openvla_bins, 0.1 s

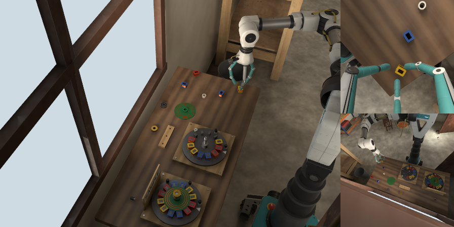R 343 -143 1836, 0 70 71, 2 -71 70, 39, tips 0 -26 199, 22 13 200, -22 13 200. Base. Camera 1386, 0 -64 -77

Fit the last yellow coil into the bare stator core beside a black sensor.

128 128 129 128 128 128 57 128 128 128 128 128 128 128 128 128 128 128 128
